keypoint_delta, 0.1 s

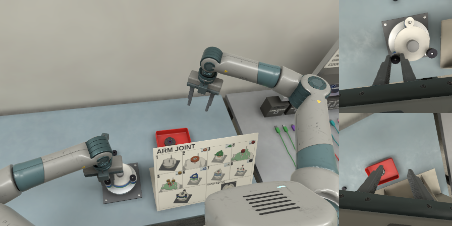R 202 851 675, 0 100 0, 94 0 -33, 68. L -154 971 367, 0 100 0, 99 0 17, 25. Base. Camera 1079, 7 80 59, 100 -9 0

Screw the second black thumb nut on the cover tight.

R500500500 L500499500474500484525500516 B500500500
